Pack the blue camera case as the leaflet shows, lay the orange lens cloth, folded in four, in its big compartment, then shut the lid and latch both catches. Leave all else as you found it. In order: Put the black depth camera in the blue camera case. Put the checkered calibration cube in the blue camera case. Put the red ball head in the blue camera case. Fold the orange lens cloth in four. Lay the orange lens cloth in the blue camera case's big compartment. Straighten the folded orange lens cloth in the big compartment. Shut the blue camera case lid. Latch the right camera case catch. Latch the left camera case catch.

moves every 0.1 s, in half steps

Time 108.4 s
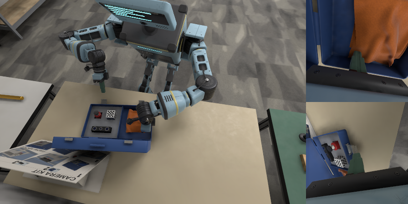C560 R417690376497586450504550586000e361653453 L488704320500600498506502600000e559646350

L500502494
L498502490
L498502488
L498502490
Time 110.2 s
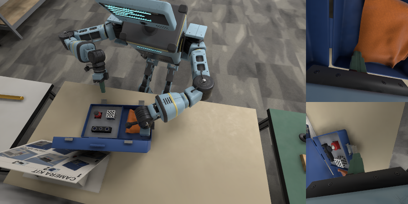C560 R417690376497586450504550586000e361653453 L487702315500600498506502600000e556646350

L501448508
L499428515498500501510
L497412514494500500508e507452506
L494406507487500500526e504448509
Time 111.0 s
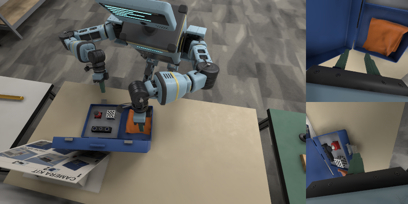C560 R417690376497586450504550586000e361653453 L483666311498596472505529596051e555628354

L479406450462500501500e478456517
L475410445463500503500e474462516
L471422434463500503500e463472514
L467434425464500501500e454482515
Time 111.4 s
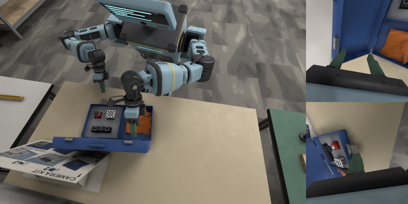C560 R417690376497586450504550586000e361653453 L478647298497585447504553584062e549620358

L471452434470500500500e457490512
L477468451477500502500e469496507
L488484474487500500500
hold
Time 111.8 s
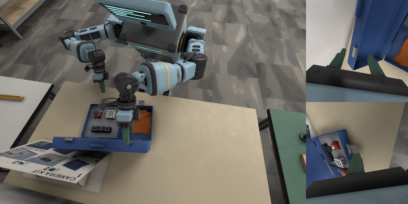C560 R417690376497586450504550586000e361653453 L474641289497577436504564577062e542618360

L499500498
L499500498498500501500
hold
hold
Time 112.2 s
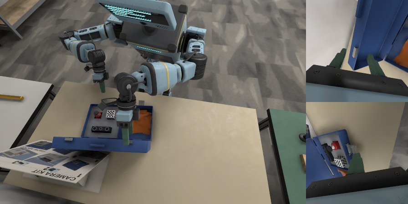C560 R417690376497586450504550586000e361653453 L474641289497576435504565576062e542618360

L499514492
L499530481
L499544468
L498550460
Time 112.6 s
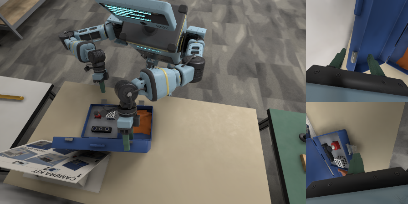C560 R417690376497586450504550586000e361653453 L473648284497576436504565576062e540621358

L499546462
L498536473
L499520496500502500500
L500508517
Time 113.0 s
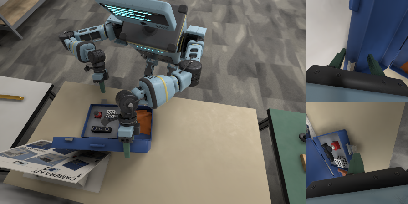C560 R417690376497586450504550586000e361653453 L473654280496577436504564576062e538627357

L503492537e530482500
L504484556e535474502
L504482573500500500500e540470504
L504482586
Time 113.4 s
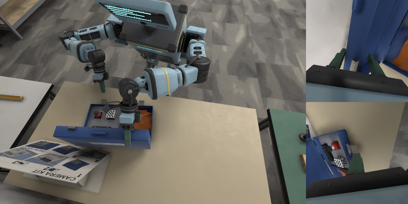C560 R417690376497586450504550586000e361653453 L474650293496575434504566575062e546621357

L505486592500500500500
L505488594
L505492594499500498500
L505496594499498498509e519476510
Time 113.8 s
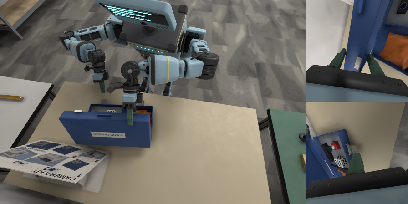C560 R417690376497586450504550586000e361653453 L475648313496574433504567574062e553617359

L504514586500498500500e514482508
L505530577498500501515e508492504
L504546569e504502499
L504550563497500499508
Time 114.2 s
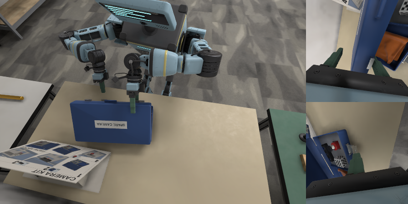C560 R417690376497586450504550586000e361653453 L476654327496573432504568573079e555615359

L502554557
L502558551500500500503
L503556542500500500500
L503552535
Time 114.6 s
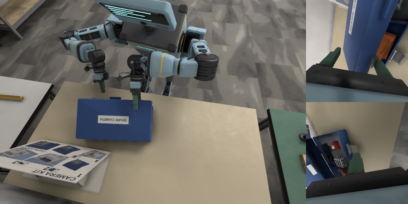C560 R417690376497586450504550586000e361653453 L476667339496572431504569572090e553618358

L502546529e486512497
L500542523500500500500e486512497
L501532519497500499500e487506499
L501520515497500499500e489504500
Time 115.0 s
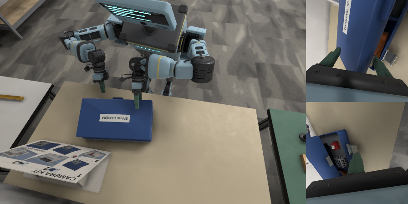C560 R417690376497586450504550586000e361653453 L476675344496571430504570571090e550621357

L501508508498500501500
hold
hold
hold
R500514500 L500502504
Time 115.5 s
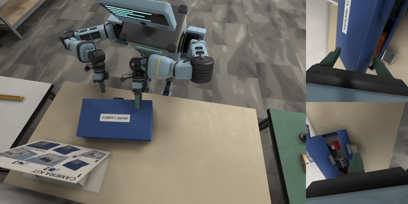C560 R417690376497586450504550586000e361653453 L477676344495571429504571571090e550621357

R502528499 L500508506
R502540499 L500514511499500498500
R502544499 L500518513
R502542499 L500522511
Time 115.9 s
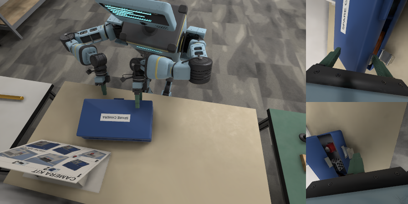C560 R418696375497586450504550586000e362657453 L477678346496570429504571570090e548622357

R503534501 L501524508
R503518501501500497500 L501520504
R502506499 L501514502
L500510500
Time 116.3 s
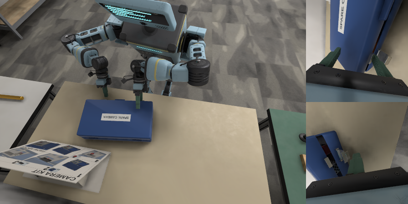C560 R418702375498587450505550587000e362659453 L477683347496570429504571570090e547625356

L500510500
L500508500
L500506500
L500504500
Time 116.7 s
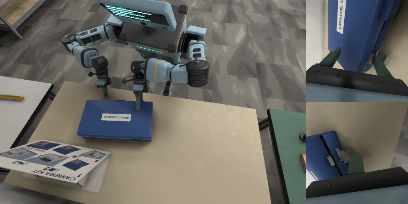C560 R418702375498587450505550587000e362659453 L477685347496571429504571570090e546626356

L500504500
L500504500
L500504500
R499506496 L500504500
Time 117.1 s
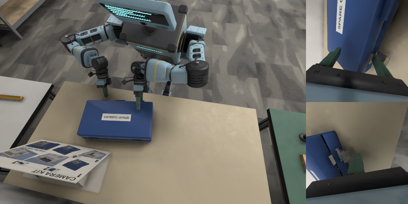C560 R418702375498587450505550587000e362659453 L477686347496570429504571570090e546626355

R499514492 L501504502500500500493
R500514487 L502498510502500499500
R501510485 L502488523502500499484
R501504485 L503480542504500500500
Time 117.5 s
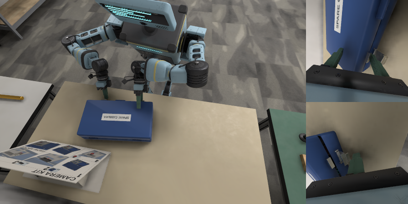C560 R418705373498587450505550587000e362660451 L477686350496571430504570571070e546626356

R500500487 L503478554506500500478e486480509
R499492492 L502492557510500498500e482486509
R499488496 L502512557515500499468e482504503
R499480496 L503534554521498499500e485522495
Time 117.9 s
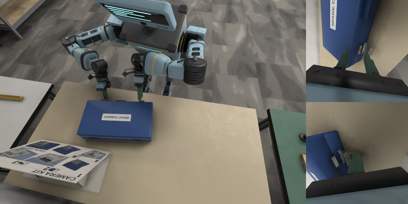C560 R418703371498587450505550587000e363660450 L477684362496576435504565576034e543624357

R500474496 L504548550525500499473e487530494
R500474489 L501556542523500500500
R500476483 L500558534519500499490
R500480477 L503552518512500498500
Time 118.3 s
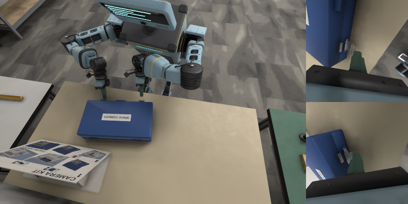C560 R418699371498587451505549587000e363658449 L478694371497585447504553585000e540631355

R500486470 L501540502
R498494473 L500522496
R499496481498500501500
hold
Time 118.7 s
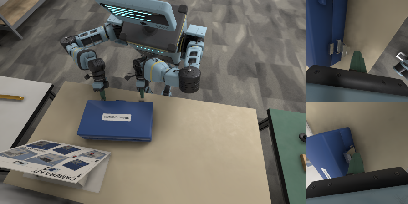C560 R417696365498587450505550587000e364657446 L478701371498587450505550586000e539635354

R499498498
hold
hold
R499496509500500500510e498490505 L498508494
R501492519500500500513 L498514490501500502500
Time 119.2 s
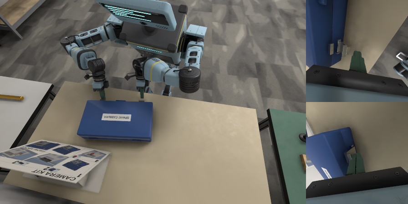C560 R417696366498587450505550587007e364656446 L478701371498587450505550586000e539635354

R500484530 L499514485
R503476537501500502516 L501508485
R501464538511500500500 L500504487
R501450532521500499519 L500500487
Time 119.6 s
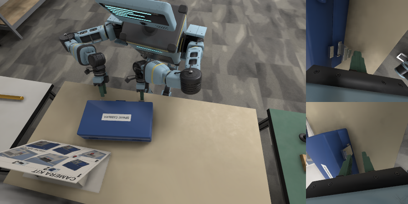C560 R418690373497588452504548588029e363653449 L478703368497587450505550587000e541637353

R500440523527502498500 L500494489
R501436519528500500512 L500488494
R502444516525500499500 L499480496
R502460512519500499500 L499476496e504476505
